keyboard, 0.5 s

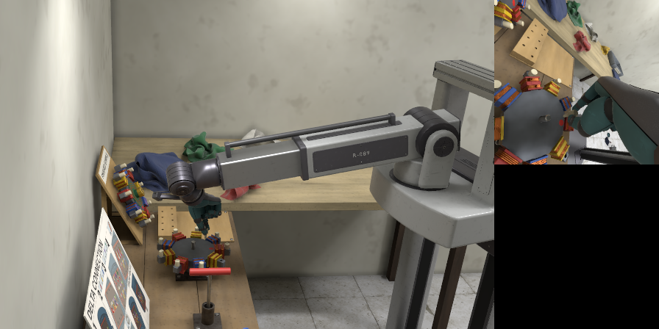R -60 857 1497, 24 97 -7, 29 0 96, 0, tips 15 40 122, 16 62 122, 7 33 70, -8 29 64, -17 31 56. Base. Camera 986, 3 40 92, 100 -7 0

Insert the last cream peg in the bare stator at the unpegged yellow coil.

> d39 f18 s57 e11
